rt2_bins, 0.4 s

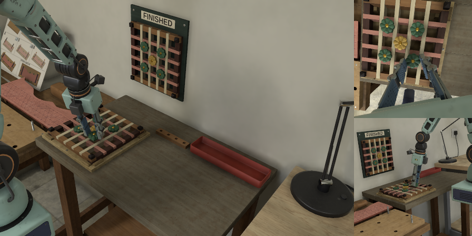R 403 117 69, 24 9 -97, 37 -93 0, 38. Base. Camera -151 -636 725, 67 50 -55, 62 -78 5

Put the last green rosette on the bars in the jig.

0 128 128 127 127 128 130 200 128 128 128
